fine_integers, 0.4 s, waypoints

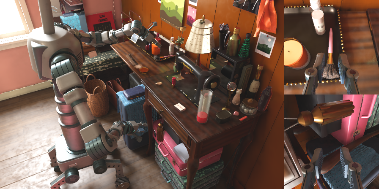R 401 -202 588, 78 30 -55, -55 -7 -83, 31. L 680 218 906, 71 2 -70, 3 -100 0, 24. Base. Camera 72 -1133 1619, 26 74 -62, 93 -35 -3
40096,-20226,58841,-17391,13745,-6127,3123,67998,21801,90649,-28890,-514,-12029,2406,0,0,0

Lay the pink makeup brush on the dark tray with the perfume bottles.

40104,-20212,58810,-17389,13749,-6120,3123,66838,21722,91315,-28930,-437,-11957,2406,-4,8,1
